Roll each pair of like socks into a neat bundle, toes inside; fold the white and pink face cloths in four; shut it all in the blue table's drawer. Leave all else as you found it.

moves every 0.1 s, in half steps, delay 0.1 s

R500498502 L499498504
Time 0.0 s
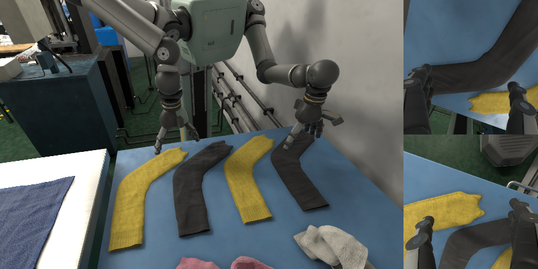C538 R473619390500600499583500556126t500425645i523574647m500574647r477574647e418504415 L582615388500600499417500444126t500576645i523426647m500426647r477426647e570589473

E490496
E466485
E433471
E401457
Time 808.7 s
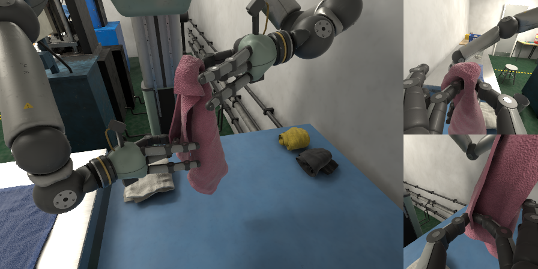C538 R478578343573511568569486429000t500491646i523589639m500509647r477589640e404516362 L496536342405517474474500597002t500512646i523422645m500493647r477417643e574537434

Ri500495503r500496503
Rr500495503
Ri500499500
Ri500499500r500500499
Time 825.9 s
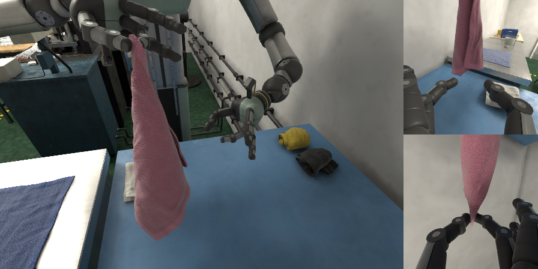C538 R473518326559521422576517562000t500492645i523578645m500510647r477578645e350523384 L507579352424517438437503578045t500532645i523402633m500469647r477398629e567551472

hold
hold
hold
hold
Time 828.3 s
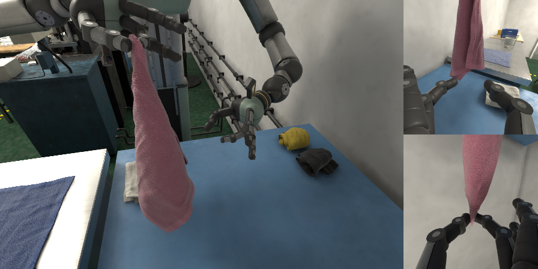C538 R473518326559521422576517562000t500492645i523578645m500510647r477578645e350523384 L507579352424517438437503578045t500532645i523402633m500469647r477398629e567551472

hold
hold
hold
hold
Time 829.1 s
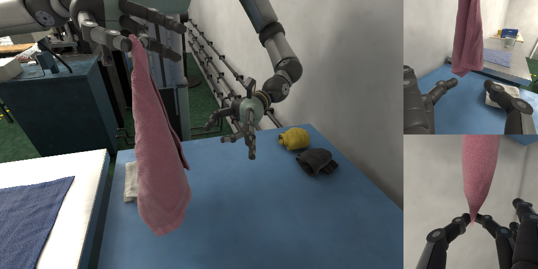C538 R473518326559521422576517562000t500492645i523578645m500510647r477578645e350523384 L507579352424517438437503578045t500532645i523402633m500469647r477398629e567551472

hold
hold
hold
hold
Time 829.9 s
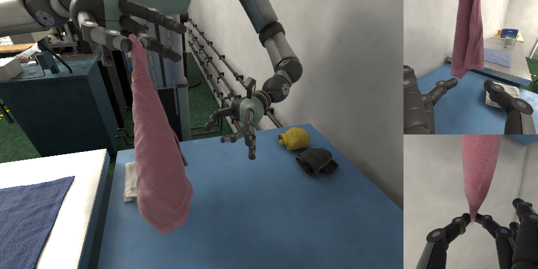C538 R473518326559521422576517562000t500492645i523578645m500510647r477578645e350523384 L507579352424517438437503578045t500532645i523402633m500469647r477398629e567551472

hold
hold
hold
hold
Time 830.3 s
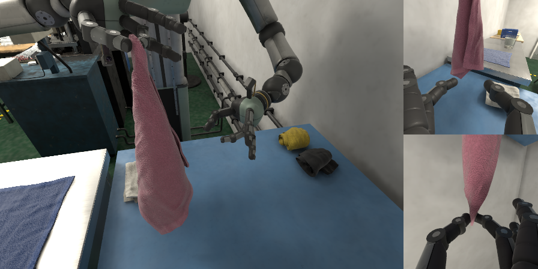C538 R473518326559521422576517562000t500492645i523578645m500510647r477578645e350523384 L507579352424517438437503578045t500532645i523402633m500469647r477398629e567551472

hold
hold
hold
hold
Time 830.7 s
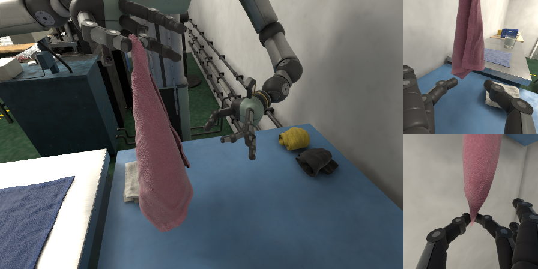C538 R473518326559521422576517562000t500492645i523578645m500510647r477578645e350523384 L507579352424517438437503578045t500532645i523402633m500469647r477398629e567551472

hold
hold
hold
hold
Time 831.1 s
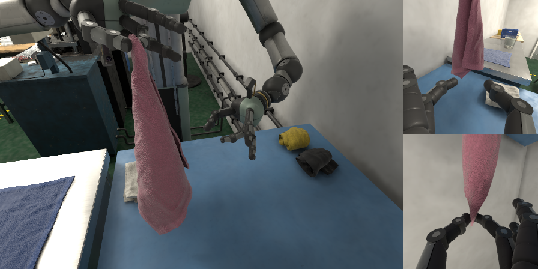C538 R473518326559521422576517562000t500492645i523578645m500510647r477578645e350523384 L507579352424517438437503578045t500532645i523402633m500469647r477398629e567551472

hold
hold
hold
hold
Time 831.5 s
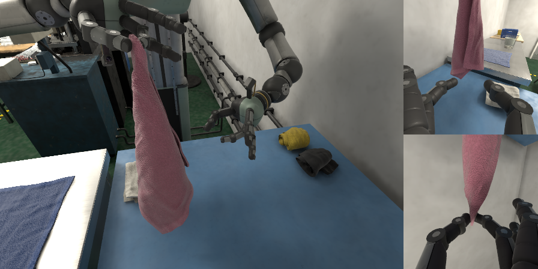C538 R473518326559521422576517562000t500492645i523578645m500510647r477578645e350523384 L507579352424517438437503578045t500532645i523402633m500469647r477398629e567551472

hold
hold
hold
hold
hold
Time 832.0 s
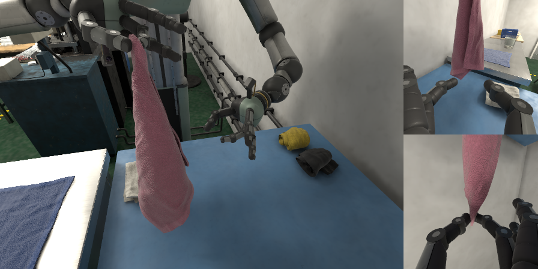C538 R473518326559521422576517562000t500492645i523578645m500510647r477578645e350523384 L507579352424517438437503578045t500532645i523402633m500469647r477398629e567551472

hold
hold
hold
hold
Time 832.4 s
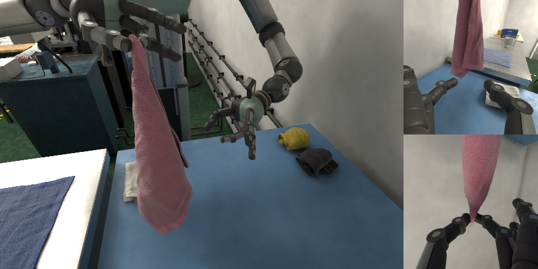C538 R473518326559521422576517562000t500492645i523578645m500510647r477578645e350523384 L507579352424517438437503578045t500532645i523402633m500469647r477398629e567551472

hold
hold
hold
hold
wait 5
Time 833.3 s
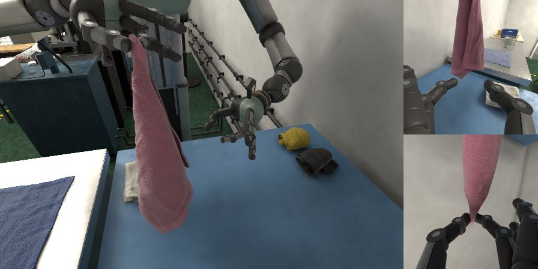C538 R473518326559521422576517562000t500492645i523578645m500510647r477578645e350523384 L507579352424517438437503578045t500532645i523402633m500469647r477398629e567551472

hold
hold
hold
hold
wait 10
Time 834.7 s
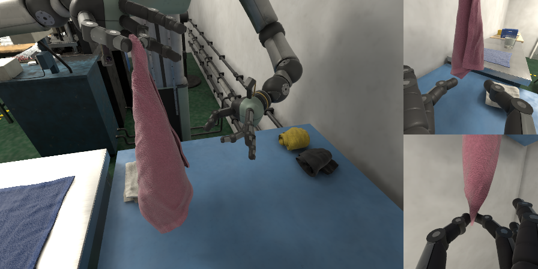C538 R473518326559521422576517562000t500492645i523578645m500510647r477578645e350523384 L507579352424517438437503578045t500532645i523402633m500469647r477398629e567551472

hold
hold
hold
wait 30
R499498502500498500500 Lt500497500m500503500
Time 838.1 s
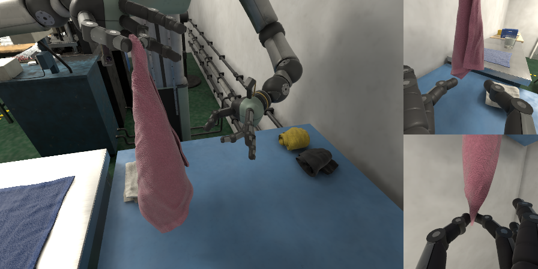C538 R473518326559521422576517562000t500492645i523578645m500510647r477578645e350523384 L507579352424517438437503578045t500532645i523402633m500469647r477398629e567551472

Lt500495500m500505500
R498498501500496500500 L499498502500502500500m500505500
R497498503500492500500 L499500502t500495500m500505500
R499498504498490499500 L499500502500504500500t500499500m500501500
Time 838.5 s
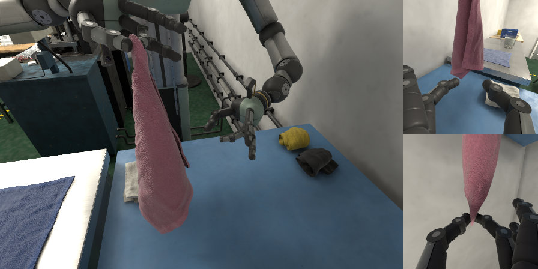C538 R473518326561521423575517564000t500492645i523578645m500510648r477578645e348521384 L507579352423517438438503578037t500528645i523402633m500474647r477398629e567550471

R498498501498490499500 L499500502t500493498i500497497m500511497r500502502
R498498501500486500500 L502500501499504502500t500499500i500495496m500501500r500499500
R498498501500484500500 L500502500499504502500t500497499m500505499r500500501
R498500501500482500500 L500500500498504499500t500491498i500498498m500512497r500504503
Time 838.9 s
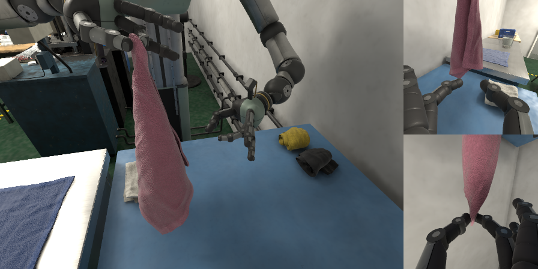C538 R472518326568520429569517571000t500492645i523578645m500510648r477578645e344517385 L507579352421516440440503580028t500525644i523402633m500480646r477397629e568550469

R498500501500482500500 L499500502498506499500t500500501i500496497m500498501r500501500
R498498501500480500500 L501502502499506502500r500498499
R498496501500478500500 L502502501499506502500
R498496501500478500500 L502502501499506502500
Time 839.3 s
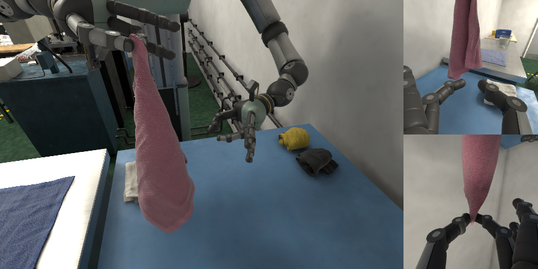C538 R472519326577521440558517580000t500492645i523578645m500510648r477578645e340513386 L507580352419515443443503582026t500523645i523400631m500480646r477399630e569550467

R498498501500476500500 L501502502499508502500
R498500499500476500500 L500500500498508501500
R498498499498476499500 L502502501498508499500
R498498499498476499500 L502502501499508502500
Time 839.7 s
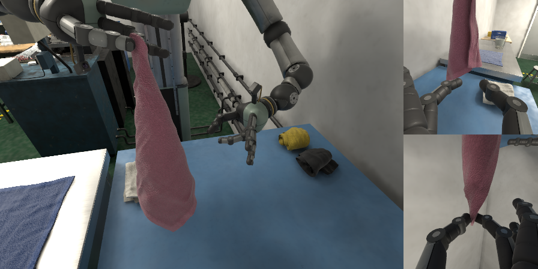C538 R472519326586521454544517588000t500493645i523578645m500510648r477578645e338510387 L507580351416514448448503585029t500524645i523399630m500478647r477397629e570549463

R498498499500474500500 L502502501499506502500
R498498499500474500500 L500502500499506502500
R499498502500476500500 L499502502499508502500
R500496500498478499500 L502500501498508501500
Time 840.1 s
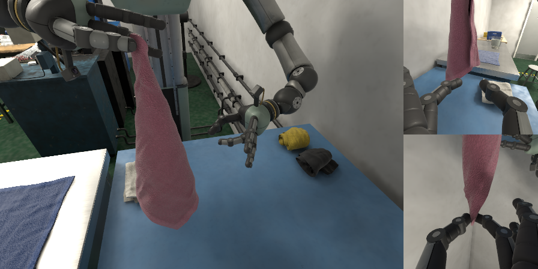C538 R472518326593520471526517595000t500493645i523578645m500510648r477578645e339508386 L508581351413513452452503588030t500524645i523399630m500477647r477397629e571548459

R500498500498478499500 L502502501498506499500
R500498500499480502500 L500502500500506500500
R499498502499482502500 L499502502499506502500
R499500502500482500500 L501500502499504502500
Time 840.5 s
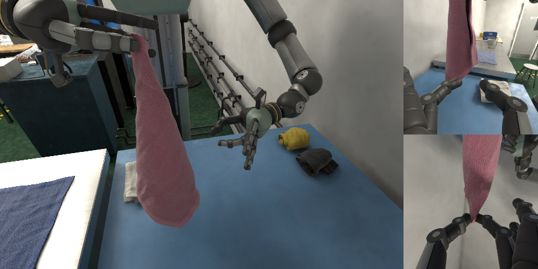C538 R472518326597521485511517598000t500493645i523578645m500510648r477578645e341507383 L508582351411512457457503590030t500524645i523399630m500477647r477397629e571547455

R499500502500484500500 L501500502500504500500
R499498502500486500500 L499500502500504500500
R499498502500488500500 L499500502499504502500
R498498499500490500500 L499500502499504502500
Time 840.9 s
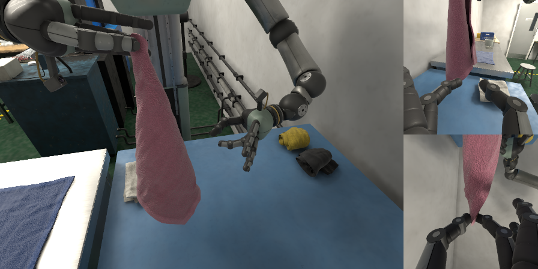C538 R472518326598521497500517599000t500493645i523578645m500510648r477578645e344506380 L508582351409511459459503591030t500524645i523399630m500477647r477397629e572546452

R499498502500492500500
R499498502498494499500 L499498502
hold
hold
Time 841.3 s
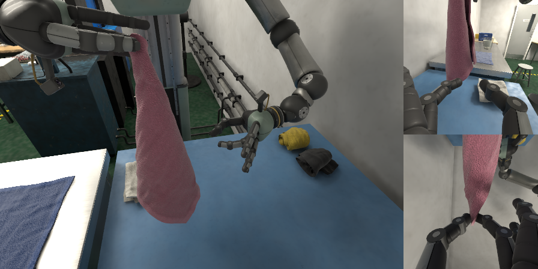C538 R472519325598521502495517598000t500493645i523578645m500510648r477578645e345505379 L508582351409510460461503592030t500524645i523399630m500477647r477397629e572546451

hold
hold
hold
hold
R501498502
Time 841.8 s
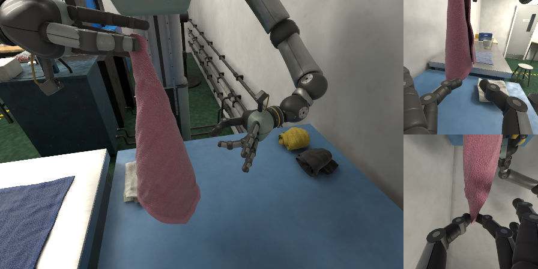C538 R472519325598521502495517598000t500493645i523578645m500510648r477578645e345505379 L508582351409510460461503592030t500524645i523399630m500477647r477397629e572546451

hold
R499498502
hold
hold
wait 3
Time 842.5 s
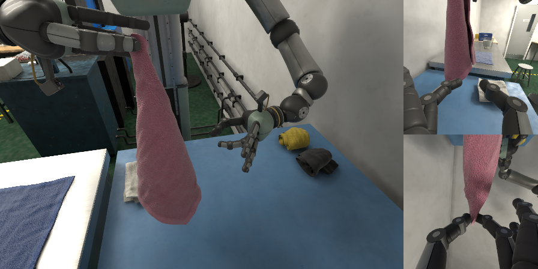C538 R472518325598521502495517598000t500493645i523578645m500510648r477578645e345506379 L508582351409510460461503592030t500524645i523399630m500477647r477397629e572546451

hold
hold
hold
hold
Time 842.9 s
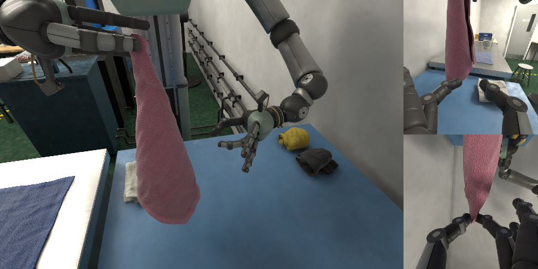C538 R472518325598521502495517598000t500493645i523578645m500510648r477578645e345506379 L508582351409510460461503592030t500524645i523399630m500477647r477397629e572546451

hold
hold
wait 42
L496498501t500498500i500499499m500502500
L492498500498496499500t500499500m500501500
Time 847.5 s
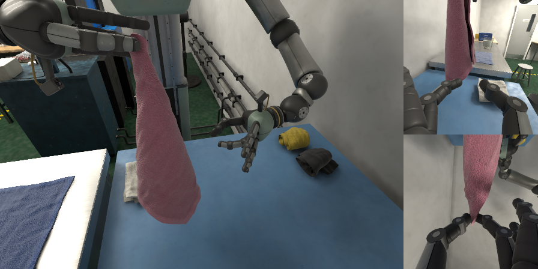C538 R472518325598521502495517598000t500493645i523578645m500510648r477578645e345506379 L508582351409510460461503592029t500524645i523399630m500478647r477397629e572546451

L485498500498492499500t500493498i500500499m500510497r500502502
L480498499500488500500t500498500i500498498m500501500r500500501
L474498497500484500500t500497499i500498498m500503499
L468498495500482500500t500490497i500499499m500513495r500503502
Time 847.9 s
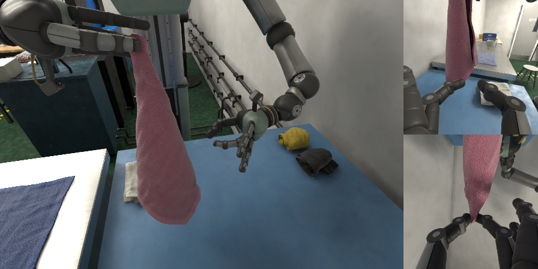C538 R472518325598521502495517598000t500493645i523578645m500510648r477578645e345506379 L504582350412510453453504588022t500521644i523401632m500482646r477397629e568549457

L464498494500480500500t500500501i500497497m500500501r500500499
L462500494500476500500t500497499m500504499r500499499
L458500493500474500500t500503501i500497498m500493503r500498498
L456498492500474500500t500502501
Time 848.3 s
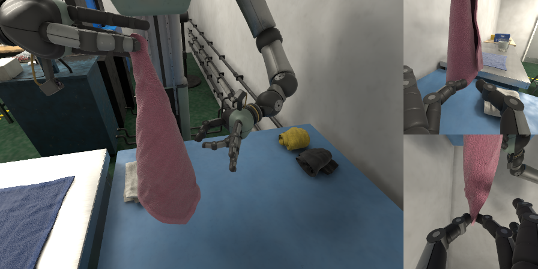C538 R472519325598521502495517598000t500493645i523578645m500510648r477578645e345506379 L496583347421510439439503579014t500517644i523401633m500486645r477401633e560556466

L456498492500474500500i500496496r500496496
L460498493500474500500r500496496e450524532
L464498494500476500500i500498498r500496497
L468498495500480500500
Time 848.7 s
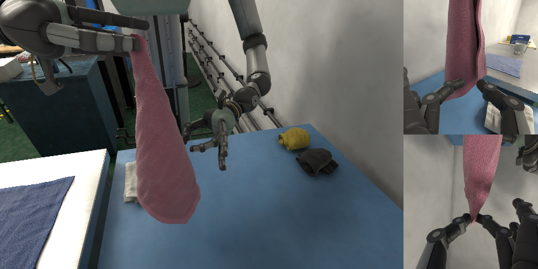C538 R472518325598521502495517598000t500493645i523578645m500510648r477578645e345506379 L488582345434511426425503567020t500519645i523398629m500482646r477402634e549561473

L472498497498484499500r500496496
L478498498498486499500r500497497
L484500498500490500500
L490500499500494500500
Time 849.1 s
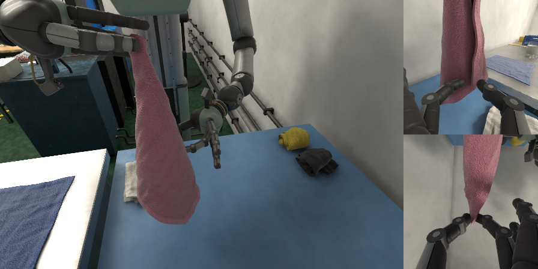C538 R472518325598521502495517598000t500493645i523578645m500510648r477578645e345506379 L483582344442511419419503559020t500520645i523397629m500482646r477398630e541563476

hold
hold
hold
hold
L498498499500498500500
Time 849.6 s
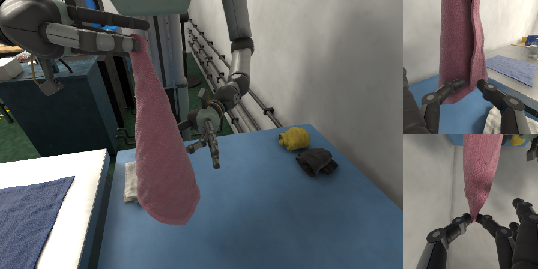C538 R472518325598521502495517598000t500493645i523578645m500510648r477578645e345506379 L482583344443510419418504558020t500520645i523397629m500482646r477398629e540564477

L495498497500496500500
L491500495500496500500
L493500496500496500500
L493500496
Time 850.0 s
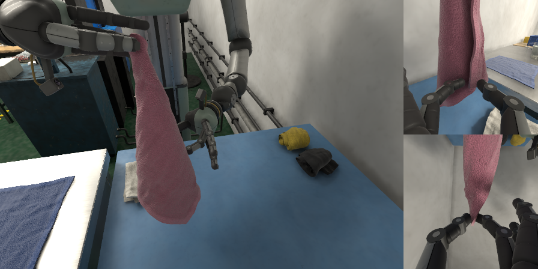C538 R472518325598521502495517598000t500493645i523578645m500510648r477578645e345506379 L481583342445511417417503555020t500520645i523397629m500482646r477398629e537564476

L493500496500498500500
L492498498
L492498500
L492500500
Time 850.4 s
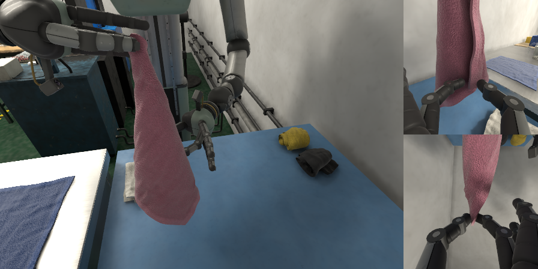C538 R472519325598521502495517598000t500493645i523578645m500510648r477578645e345506379 L479583341446511417416503555020t500520645i523397629m500482646r477398629e536565476

L490500497
L490498499
L491498502
L491498502
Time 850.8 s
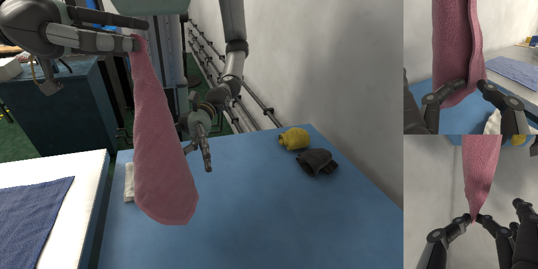C538 R472519325598521502495517598000t500493645i523578645m500510648r477578645e345506379 L477583341446511417416503555020t500520645i523397629m500482646r477398629e534565475

L491498502
L492498500
L492498500
hold
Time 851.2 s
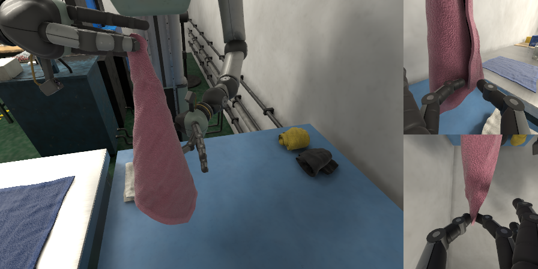C538 R472518325598521502495517598000t500493645i523578645m500510648r477578645e345506379 L475583340446511417416503555020t500520645i523397629m500482646r477398629e533566474

hold
hold
hold
hold
L501500504
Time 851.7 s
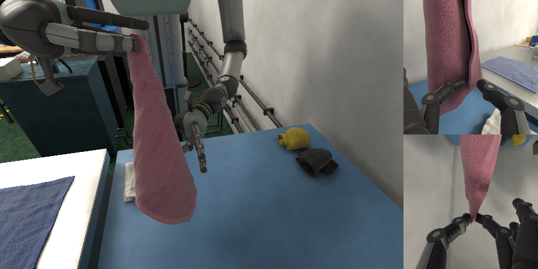C538 R472518325598521502495517598000t500493645i523578645m500510648r477578645e345506379 L474583340446511417416503555020t500520645i523397629m500482646r477398629e533566474

hold
hold
hold
hold
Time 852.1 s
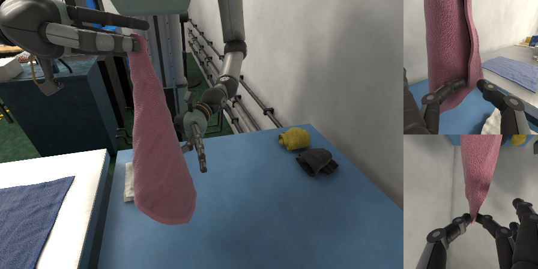C538 R472518325598521502495517598000t500493645i523578645m500510648r477578645e345506379 L474583340446511417416503555020t500520645i523397629m500482646r477398629e533566475

hold
L501488504
L500478506
L498474506
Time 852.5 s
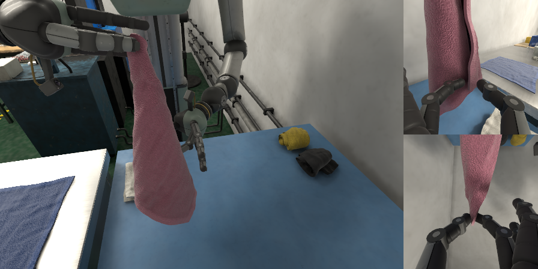C538 R472519325598521502495517598000t500493645i523578645m500510648r477578645e345506379 L474581341446511417416503555020t500520645i523397629m500482646r477398629e533566475

L497474503
L496474499
L496474499
L496474499
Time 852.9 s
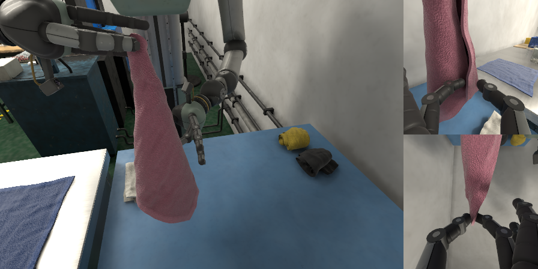C538 R472518325598521502495517598000t500493645i523578645m500510648r477578645e345506379 L473576341446511417416503555020t500520645i523397629m500482646r477398629e533566475

L496474499
L496472499
L496476499
L498484499
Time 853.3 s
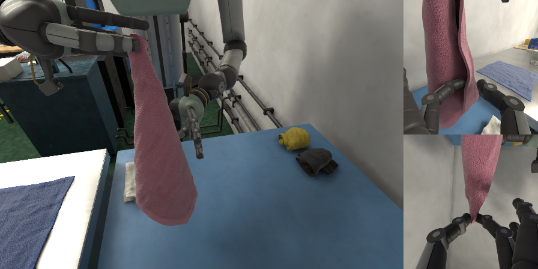C538 R472518325598521502495517598000t500493645i523578645m500510648r477578645e345506379 L472570340446511417416503555020t500520645i523397629m500482646r477398629e532566474

hold
hold
hold
hold
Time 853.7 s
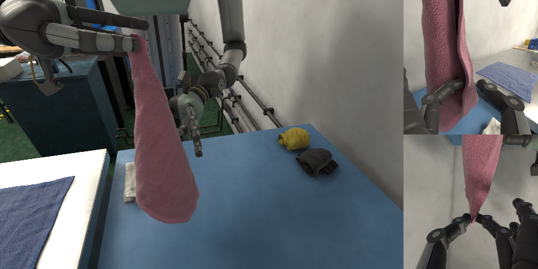C538 R472518325598521502495517598000t500493645i523578645m500510648r477578645e345506379 L472570340446511417416503555020t500520645i523397629m500482646r477398629e532566474

hold
hold
hold
hold
hold
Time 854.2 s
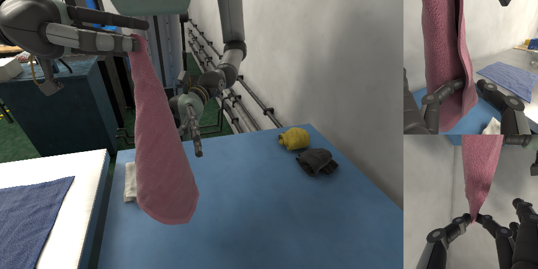C538 R472518325598521502495517598000t500493645i523578645m500510648r477578645e345506379 L472570340446511417416503555020t500520645i523397629m500482646r477398629e532566474

hold
hold
hold
hold
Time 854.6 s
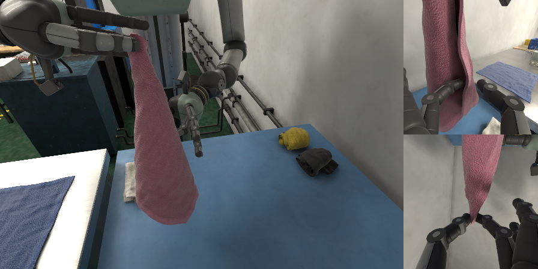C538 R472518325598521502495517598000t500493645i523578645m500510648r477578645e345506379 L472570340446511417416503555020t500520645i523397629m500482646r477398629e532566474

hold
hold
hold
L499508502
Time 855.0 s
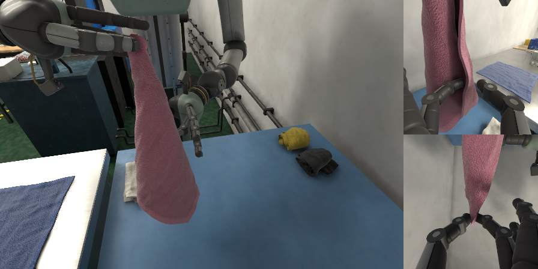C538 R472518325598521502495517598000t500493645i523578645m500510648r477578645e345506379 L472570340446511417416503555020t500520645i523397629m500482646r477398629e532566474

L498516499
L498518499
L498516499
L499518502
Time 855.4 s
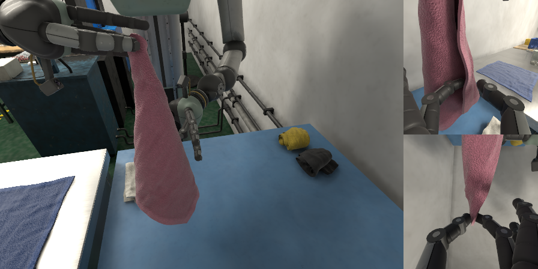C538 R472519325598521502495517598000t500493645i523578645m500510648r477578645e345506379 L472573339446511417416503555020t500520645i523397629m500482646r477398629e531566473

L499518504
L499520504
L497518503
L497518503
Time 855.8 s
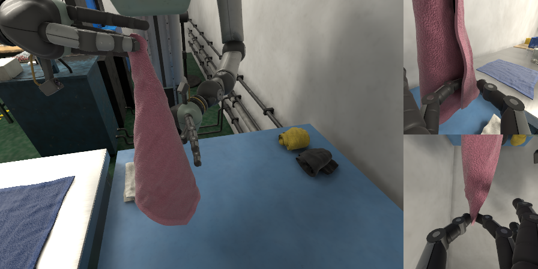C538 R472518325598521502495517598000t500493645i523578645m500510648r477578645e345506379 L471578339446511417416503555020t500520645i523397629m500482646r477398629e531566473

L499518504
L499518504
L499518504
L499510502
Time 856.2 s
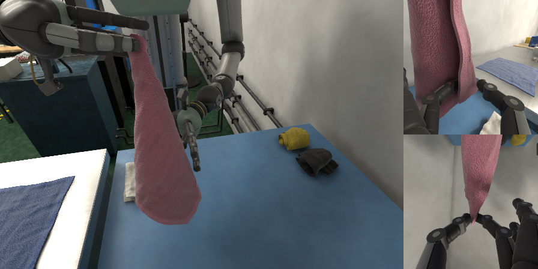C538 R472519325598521502495517598000t500493645i523578645m500510648r477578645e345506379 L471582339446511417416503555020t500520645i523397629m500482646r477398629e530566473

hold
hold
hold
L503498503500506500500t500497500m500503500
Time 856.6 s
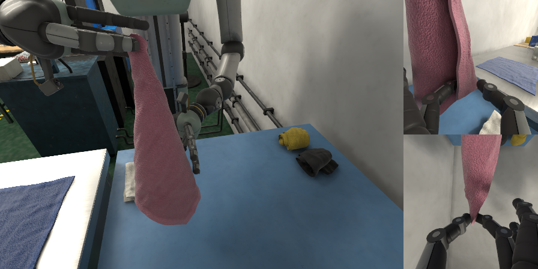C538 R472518325598521502495517598000t500493645i523578645m500510648r477578645e345506379 L470583339446511417416503555020t500520645i523397629m500482646r477398629e530567473

L508498502500512500500t500495500m500504500
L511500499500514500500m500504500
L511500499499514502500t500495500m500504500
L508500500500514500500t500495500m500504500
